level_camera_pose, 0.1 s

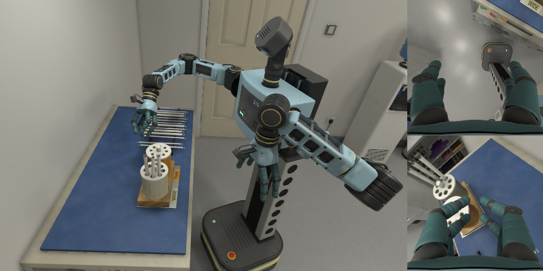R -209 598 831, -11 67 -74, -82 36 45, 15, tips 19 -16 131, 19 16 131, -19 16 131, -19 -16 131. L 184 505 508, 0 100 0, -39 0 92, 112, tips 19 66 131, 19 -66 131, -19 -66 131, -19 66 131. Base. Camera 795, 4 58 81, 100 -7 0
R448649458489567426418536545015t500500500i500500500m500500500r500500500 L546626377500600500461500592112t500500500i500500500m500500500r500500500 B500500500

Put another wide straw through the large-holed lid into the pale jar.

R443655473490580441433538563015r500499501
